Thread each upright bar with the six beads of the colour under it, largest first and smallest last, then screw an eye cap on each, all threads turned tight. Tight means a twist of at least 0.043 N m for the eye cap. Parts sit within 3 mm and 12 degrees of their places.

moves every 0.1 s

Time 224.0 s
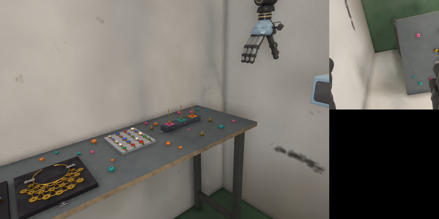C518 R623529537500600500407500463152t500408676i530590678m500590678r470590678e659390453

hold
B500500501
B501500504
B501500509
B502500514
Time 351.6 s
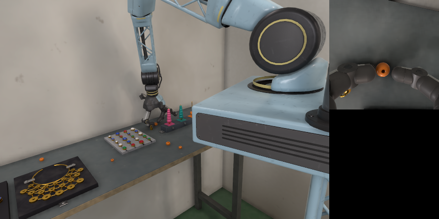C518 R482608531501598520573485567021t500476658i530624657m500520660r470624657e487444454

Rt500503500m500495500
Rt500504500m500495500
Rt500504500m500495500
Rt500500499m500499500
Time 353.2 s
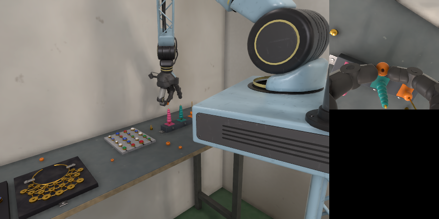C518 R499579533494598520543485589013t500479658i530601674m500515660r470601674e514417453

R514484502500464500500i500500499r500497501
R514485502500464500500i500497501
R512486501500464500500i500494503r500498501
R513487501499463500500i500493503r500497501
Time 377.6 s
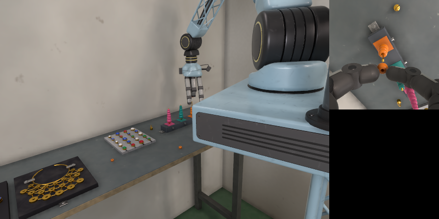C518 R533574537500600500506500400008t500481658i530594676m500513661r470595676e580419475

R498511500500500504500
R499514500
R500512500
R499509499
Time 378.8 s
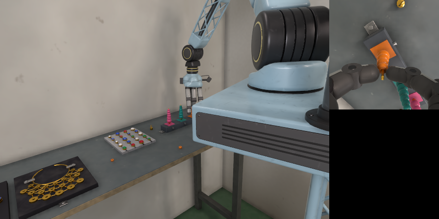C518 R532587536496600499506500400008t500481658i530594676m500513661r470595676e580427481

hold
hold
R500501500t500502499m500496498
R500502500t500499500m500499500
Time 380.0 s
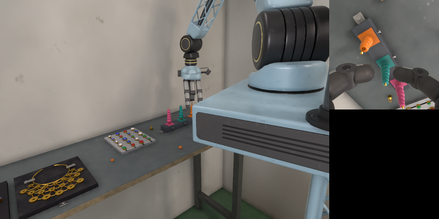C518 R529576524496600500506500400027t500474658i530614665m500523661r470615665e579416472

R482507446i500512491r500511491
R481511446r500508494
R482515447i500504497
R483517448499500499500i500501499
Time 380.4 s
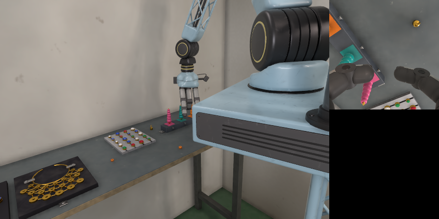C518 R523581503497600500505501400028t500474657i530624657m500524661r470625657e569410467

R483519449e457496492
R483520449e455499493
R485520455499500499500e458502495
R487518462e460503496
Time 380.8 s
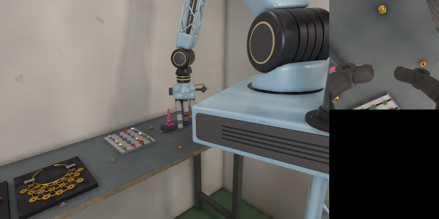C518 R517588484498600500505500400028t500473657i530624657m500524661r470625657e551409463

R489517466e458504495
R489516467500500499500e456505493
R490517469e454507491
R490517471e453509489
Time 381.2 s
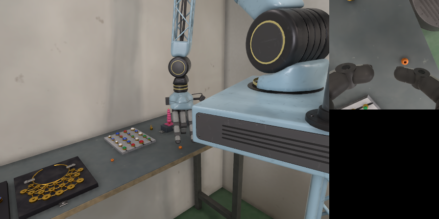C518 R514595471499600500505500400028t500473657i530624657m500524661r470625657e534411459

R491518472e451512488
R491519474
R493518480500499499500
R496515487
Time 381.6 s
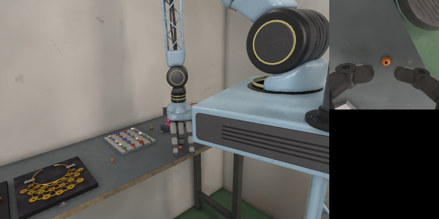C518 R511602461500600500506500400028t500474657i530624657m500525661r470625657e514417454

R499509495
hold
hold
hold
R499506500t500503500m500496499
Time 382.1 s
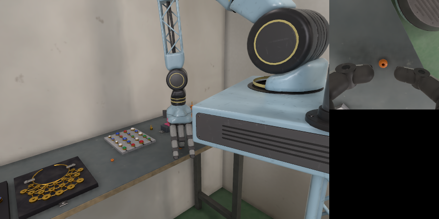C518 R511604461500600500506500400028t500474657i530624657m500525661r470625657e510419452

R499513500t500505500m500494499e491512507
R500514500e490514508
R500509500m500495500e493510505
R500504500t500503500m500495500e495504501
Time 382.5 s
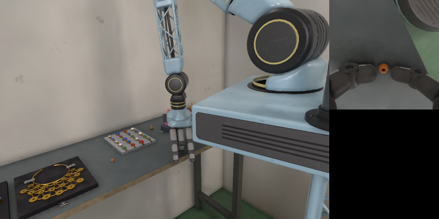C518 R511608461500600500506500400018t500478657i530624657m500519660r470625657e506423455

Rm500495500e498502500
Rt500503500m500495500
Rt500504500m500495500
Rt500504500m500495500
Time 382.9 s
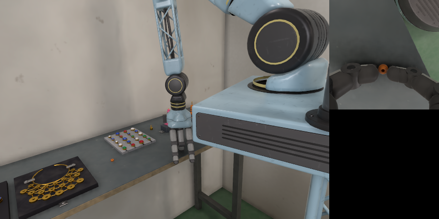C518 R511609461500600500506500400009t500480658i530624657m500513660r470625657e506424455

Rt500504500m500495500
Rt500500499m500499500
R501496500t500501499i500498502m500496498r500498501
R501489502t500503498i500493506m500494496r500494505
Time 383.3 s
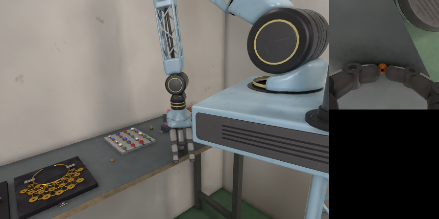C518 R511608461500600500506500400007t500481658i530624657m500512661r470624658e506423454

R503482508r500493506
R506480518t500505498i500492506m500494497r500492506
R509480525i500492506r500492506
R510481530i500492506r500492506
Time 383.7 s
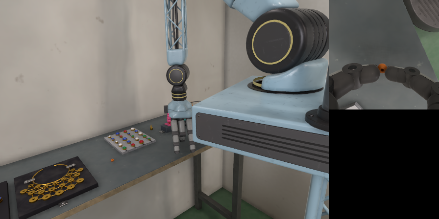C518 R513600468500600500506500400006t500482658i530614665m500511660r470614665e519417457

R511480532i500492505r500492505
R512481534i500492505r500492505e550489511
R513480537i500492505r500492505e546491508
R513480539i500492505r500492505e545493507
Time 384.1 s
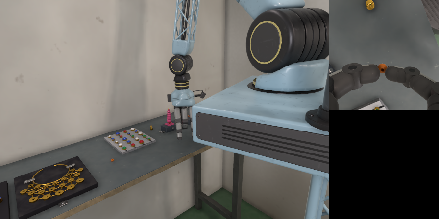C518 R517592482500600500506500400006t500482658i530605672m500512660r470605671e539412462

R514479542i500492504r500492505e546494506
R515478545
R515478547
R516478548i500496502r500499500
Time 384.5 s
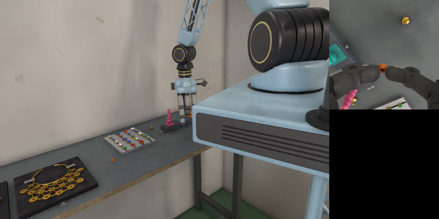C518 R522583500500600500506500400006t500482658i530598675m500512660r470598675e557410465

R516479548
R516480548
R516481548r500498500
R517482549
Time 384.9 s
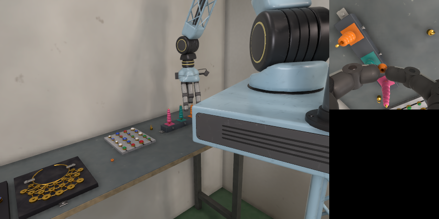C518 R528575520500600500506500400006t500482658i530595677m500512660r470597675e569411468

R515485546r500497501
R513490539
R510496529
R507502519
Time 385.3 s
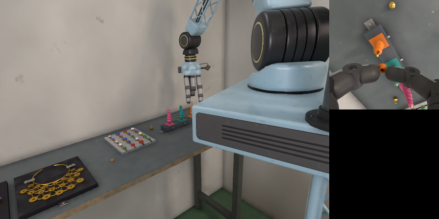C518 R532572535500600499506499400006t500482658i530595677m500512660r470595676e576415472

R504504511
R501503504
hold
hold
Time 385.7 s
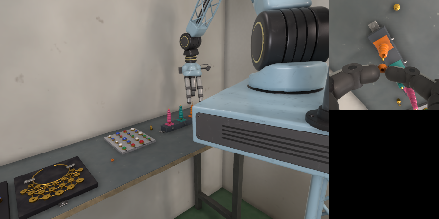C518 R532573536500600500506500400006t500482658i530595677m500512660r470594676e576417473

hold
R499507500501500503500
R499514499502500505500
R500517499501500505500
